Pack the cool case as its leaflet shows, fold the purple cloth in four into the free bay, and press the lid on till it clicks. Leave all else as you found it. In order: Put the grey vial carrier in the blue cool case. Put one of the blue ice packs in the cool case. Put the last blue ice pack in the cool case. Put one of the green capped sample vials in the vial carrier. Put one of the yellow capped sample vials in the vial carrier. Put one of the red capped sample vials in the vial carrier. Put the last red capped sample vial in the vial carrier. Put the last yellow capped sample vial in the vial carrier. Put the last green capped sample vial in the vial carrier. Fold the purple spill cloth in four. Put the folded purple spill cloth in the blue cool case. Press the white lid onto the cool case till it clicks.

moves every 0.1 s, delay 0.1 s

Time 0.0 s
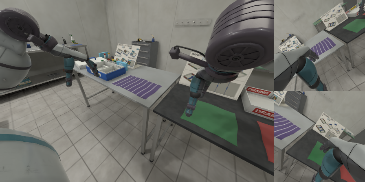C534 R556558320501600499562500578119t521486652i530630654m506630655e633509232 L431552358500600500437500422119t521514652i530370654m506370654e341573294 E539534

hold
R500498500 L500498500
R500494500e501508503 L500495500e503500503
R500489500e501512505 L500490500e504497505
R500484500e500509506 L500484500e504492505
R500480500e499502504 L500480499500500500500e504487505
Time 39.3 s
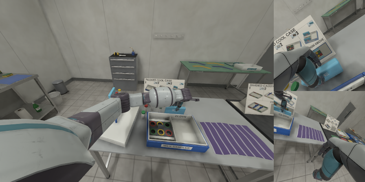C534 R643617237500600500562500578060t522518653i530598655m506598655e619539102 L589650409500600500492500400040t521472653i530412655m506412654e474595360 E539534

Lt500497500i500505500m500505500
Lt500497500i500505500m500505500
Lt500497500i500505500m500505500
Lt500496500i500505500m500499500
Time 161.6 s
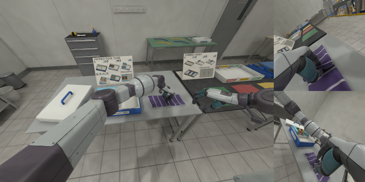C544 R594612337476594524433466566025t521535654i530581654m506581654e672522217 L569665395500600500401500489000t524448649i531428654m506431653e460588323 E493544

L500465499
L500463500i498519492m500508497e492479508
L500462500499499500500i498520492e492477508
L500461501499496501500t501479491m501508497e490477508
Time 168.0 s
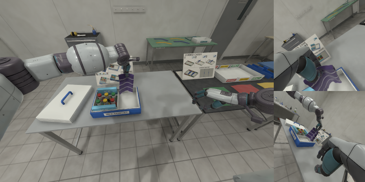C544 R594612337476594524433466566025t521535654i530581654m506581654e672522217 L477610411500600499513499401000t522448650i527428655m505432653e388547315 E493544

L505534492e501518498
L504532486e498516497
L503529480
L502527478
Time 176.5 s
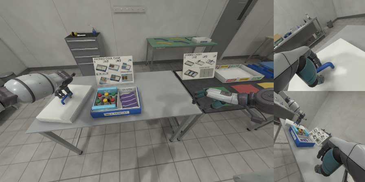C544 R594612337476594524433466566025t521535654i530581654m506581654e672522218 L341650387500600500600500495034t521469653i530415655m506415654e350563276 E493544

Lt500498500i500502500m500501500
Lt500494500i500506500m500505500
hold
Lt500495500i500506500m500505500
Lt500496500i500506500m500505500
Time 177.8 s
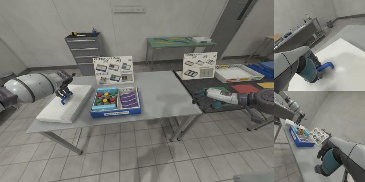C544 R594612337476594524433466566025t521535654i530581654m506581654e672522218 L341650387500600500600500495004t522456654i530433656m506431654e350563276 E493544

Lt500493498i500507497m500500499
Lt501487496i500510496m500501499
Lt501484495i499511496m500503499
L500497500
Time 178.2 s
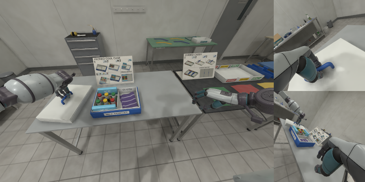C544 R594612337476594524433466566025t521535654i530581654m506581654e672522218 L341650387501600500600499495002t522456653i530435655m506432654e350563276 E493544

L500487500i499511496
L499473499500501500500
L497458497500505500500t502487496e489480489
L494449494500509500500e485476482
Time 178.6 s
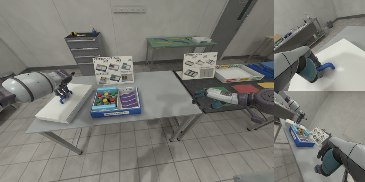C544 R594612337476594524433466566025t521535654i530581654m506581654e672522217 L342646386500600500600500495000t520454653i530435655m506433653e349562275 E493544

L494444492500512500500t504487496m501503498e483476477
L496444492500514500500e484478475
L512450493500515500500e488481480
L529457495500515500500e492484487
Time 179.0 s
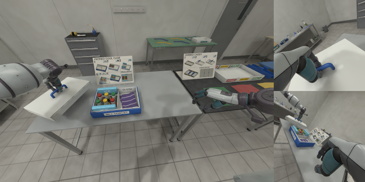C544 R594611337476594524433466566025t521535654i530581654m506581654e672522217 L339628384500600501598500482000t520454653i530435655m506434653e343552267 E493544

L542470497499516500500e496490493
L546481498499517500500e498494497
L550487500499518499500e500496500
L553491500499519499500e501497503
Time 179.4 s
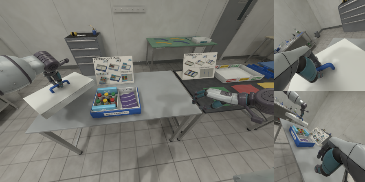C544 R594612337476594524433466566025t521535654i530581654m506581654e672522217 L351613382499600500592501461000t521454653i530435655m506434653e340548263 E493544

L555494500500518499500e503499506
L557495501500517499500e504499509
L558497501500516499500e507500513
L559499501499515500500e508501516
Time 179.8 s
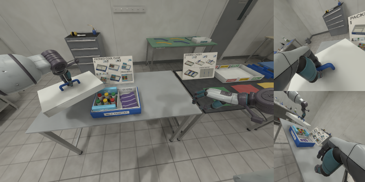C544 R594611337476594524433466566025t521535654i530581654m506581654e672522217 L375609383500600500578500437000t521454653i530435655m506434653e341547265 E493544

L558498501500515500500e510500518
L558500501500515499500t505487496e511501520
L557499501500514499500e512501520
L558499501500514499500e514501522
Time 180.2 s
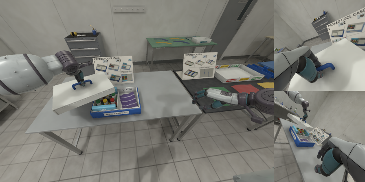C544 R594612337476594524433466566025t521535654i530581654m506581654e672522217 L399609383499600500563500422000t521454653i530435655m506434653e345547271 E493544

L558498502500514499500e516501524
L558500501499515500500e516502524
L558501501499516500500e517502524
L557501501500517500500e518502523
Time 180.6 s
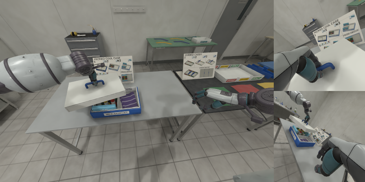C544 R594612337476594524433466566025t521535654i530581654m506581654e672522217 L422610384500600499546500411000t521454653i530435655m506434653e351548281 E493544

L553504501500518499500e517503520
L548507501500517499500e515504518
L540509501500511499500e516505518
L534512501e517508518
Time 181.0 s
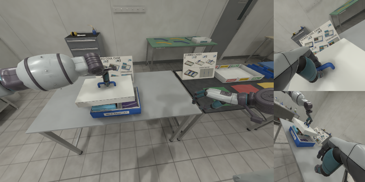C544 R594612338476594524433466566025t521535654i530581654m506581654e672522218 L444612385499600499523499403000t521454653i530435655m506434653e358549290 E493544

L523515501e514509513
L514518500e509510508
L505513499e504507503
Le501503501
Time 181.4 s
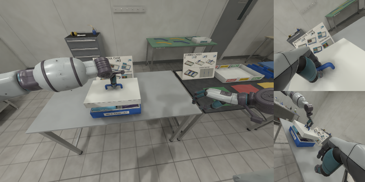C544 R594612337476594524433466566025t521535654i530581654m506581654e672522217 L454618386500600499520499402000t522454653i530435655m506434653e363553296 E493544

hold
hold
hold
hold
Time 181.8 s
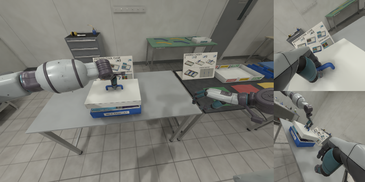C544 R594612337476594524433466566025t521535654i530581654m506581654e672522217 L455619386500600499520499402000t522454653i530435655m506434653e364554296 E493544

hold
L500502499501499500500
L501505498502498500500
L501508498
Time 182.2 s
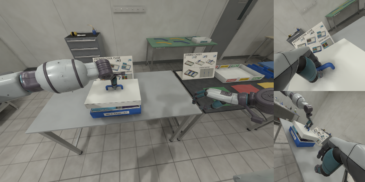C544 R594612337476594524433466566025t521535654i530581654m506581654e672522217 L455619386500600499520499402000t522454653i530435655m506434653e364554296 E493544

L501509499
L500511500
L500512500
L500512500
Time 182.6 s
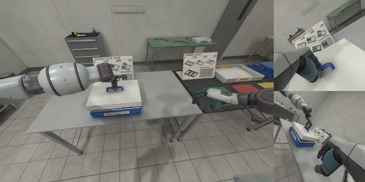C544 R594612337476594524433466566025t521535654i530581654m506581654e672522217 L455624385500600501521501402000t522454653i530435655m506434653e364556296 E493544

L500510500e501503500
L500506500e501500500
Le500499500
hold
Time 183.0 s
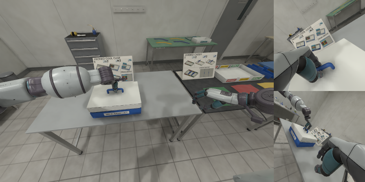C544 R594612337476594524433466566025t521535654i530581654m506581654e672522217 L455628385500600501521501402000t522454653i530435655m506434653e364558296 E493544

Lt505487496m500503499
hold
hold
hold
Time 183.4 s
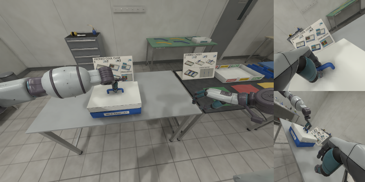C544 R594612337476594524433466566025t521535654i530581654m506581654e672522217 L455628385500600501521501402000t522454653i530435655m506434653e364558296 E493544

L500500500
L500501500
L500503499
L500504499
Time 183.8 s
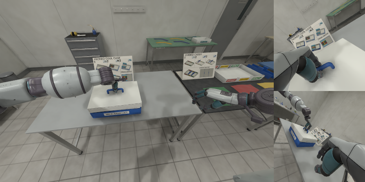C544 R594612337476594524433466566025t521535654i530581654m506581654e672522217 L455629385500600501521501402000t522454653i530435655m506435653e364559296 E493544

L500505499
L500505500
L500506500
L500505500
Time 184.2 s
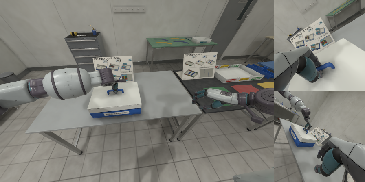C544 R594612337476594524433466566025t521535654i530581654m506581654e672522217 L455631385500600501521501402000t522454653i530435655m506435653e365560296 E493544

L500505500
hold
L500499501
hold
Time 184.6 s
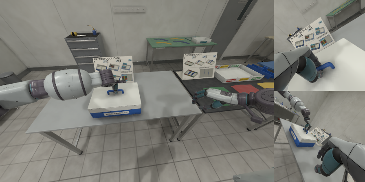C544 R594612338476594524433466566025t521535654i530581654m506581654e672522218 L455632385500600501521501402000t523453652i530436655m506436652e365561296 E493544

L500498501
hold
hold
hold
L500500500
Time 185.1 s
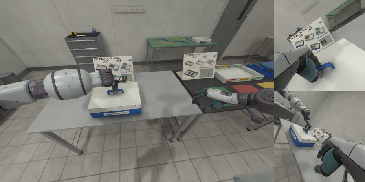C544 R594612337476594524433466566025t521535654i530581654m506581654e672522217 L455632385500600501521501402000t523453653i530436655m506436652e365561296 E493544

L500503500
L500506500
L500508501
L500510501
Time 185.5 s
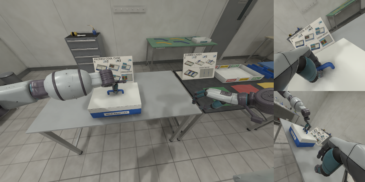C544 R594612338476594524433466566025t521535654i530581654m506581654e672522218 L455632385500600501521501402000t523453653i530436655m506436652e365561296 E493544

L500512500t502488497m500499501
L500511500t499489496i500508497
L499513500
L499515500i499510497
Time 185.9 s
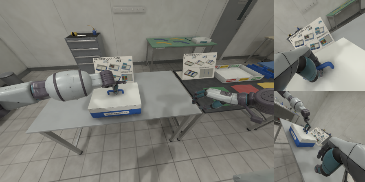C544 R594612338476594524433466566025t521535654i530581654m506581654e672522218 L455634386501600502521502402000t523451652i530437654m506436653e365562296 E493544

L499516501
L499517501
hold
L499517499
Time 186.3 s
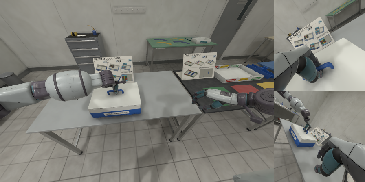C544 R594612338476594524433466566025t521535654i530581654m506581654e672522219 L455634387501600501521501402000t522453652i529438655m506436653e365563296 E493544

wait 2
L499509499
L499503499t501490497i500506497
L499501499t500497499i500502499
Lt500501500i499500500
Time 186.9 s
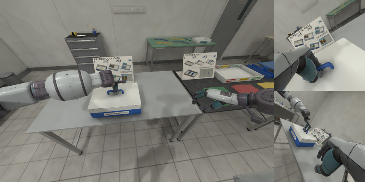C544 R594612337476594524433466566025t521535654i530581654m506581654e672522218 L455634386502600501522500402000t522453652i529438655m506436653e365563296 E493544

Li499500500m500499500
Lt500501500i500499500m500498500
L500502499t500501500m500498500
Lt500503500i500497500m500496500
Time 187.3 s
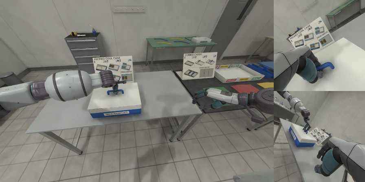C544 R594611337476594524433466566025t521535654i530581654m506581654e672522217 L455633385500600501521501402000t522455652i529436655m506435653e365563295 E493544

L500502499500500500500t500507500i500490500m500492501
Lt500511501i500484500m500488501
Lt499514501i501478499m500487501
Lt499517501i501477498m499488501
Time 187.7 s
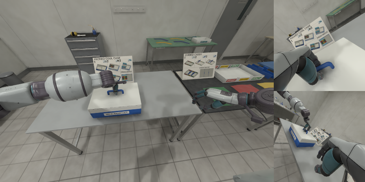C544 R594612337476594524433466566025t521535654i530581654m506581654e672522217 L455634385500600502521501402013t522461652i529428654m506426654e365563295 E493544

Lt499516501i500490500
Lt500514500i500500501
Lt500510500i500505501
L500500500t500511500i500500501m500496500
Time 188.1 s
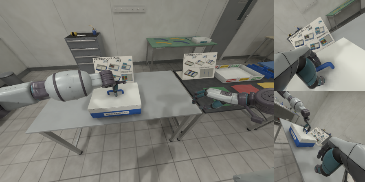C544 R594612337476594524433466566025t521535654i530581654m506581654e672522217 L455634385500600501522501402043t521476653i530410654m505414655e365563295 E493544

L500490500t500512500i500495501m500492500
L501477500t500512499i500491500m500490500e498487501
L501465500t500503500i500492500m500491500e497481501
L500461498t500496501e497479500
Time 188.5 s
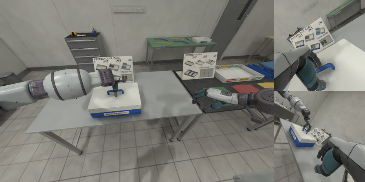C544 R594611337476594524433466566025t521535654i530581654m506581654e672522217 L455629385500600501521501402062t521489653i530407655m505407655e364561295 E493544

L495461496t500494501i500498500e493481496
L487463493t500494501e488481490
L475471487499501500500t500496500e479485479
L464478481499503501500e471487468
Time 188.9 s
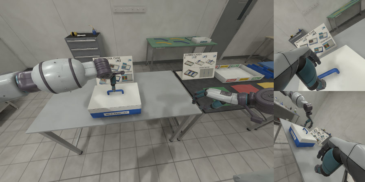C544 R594612338476594524433466566025t521535654i530581654m506581654e672522218 L453616385500600502522502402063t521486653i530402655m505401655e361553294 E493544

L454489475499504501500e466491458
L451494473499504501500e465494453
L452497474499504500500e468495452
L457498477499503500500e472495454
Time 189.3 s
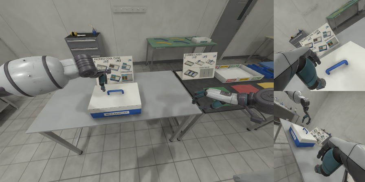C544 R594612338476594524433466566025t521535654i530581654m506581654e672522218 L436608375499600501517501401060t521482653i530402655m505401655e349549278 E493544

L466499481499502500500
L475498487499502500500
L487500493
hold
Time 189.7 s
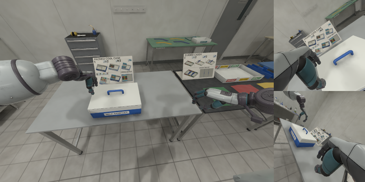C544 R594612338476594524433466566025t521535654i530581654m506581654e672522218 L422607367499600501513501401060t521482653i530402655m505401655e340547263 E493544

hold
hold
hold
hold
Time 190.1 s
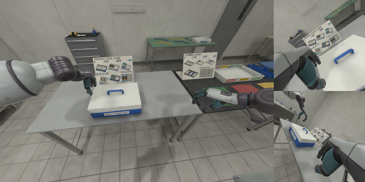C544 R594612338476594524433466566025t521535654i530581654m506581654e672522218 L421607366499600500513500401060t521482653i530402655m505401655e340547261 E493544

hold
hold
hold
hold
